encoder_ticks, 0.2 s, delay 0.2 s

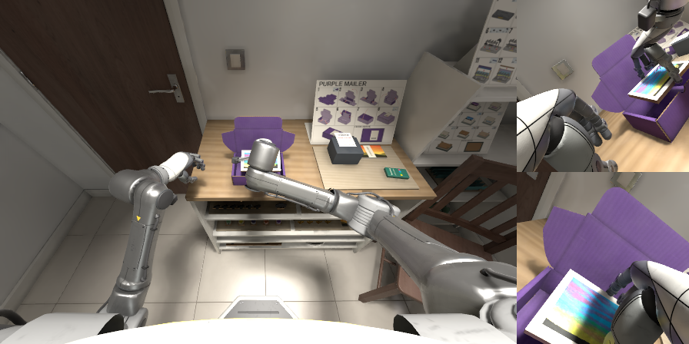R joints 43 20 -60 102 0 -89 75, 654 -4 921, 20 0 -98, 98 -6 20, 62, tips 10 -1 134, 16 106 135, 7 49 68, -11 47 60. L joints 3 14 -6 134 24 -71 -3, 560 222 954, 39 -17 -91, -83 37 -42, 27, tips 15 -29 134, 25 -72 135, 7 -72 135, -11 -73 132. Torso joints 776. Base. Head 0 50. Camera 132 1 1470, 64 0 -77, 0 -100 0
2538,2270,1370,3212,2049,1035,2899,62,10,-1,134,16,106,135,7,49,68,-11,47,60,2078,2212,1983,3568,2319,1242,2010,27,15,-29,134,25,-72,135,7,-72,135,-11,-73,132,776,0,0,2048,2049,2616

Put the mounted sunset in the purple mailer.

2544,2257,1367,3194,2045,1042,2903,48,10,47,129,20,52,129,7,48,68,-11,46,60,2078,2213,1983,3568,2321,1243,2009,27,15,-29,134,25,-72,136,7,-72,135,-11,-74,132,777,0,0,2048,2051,2615
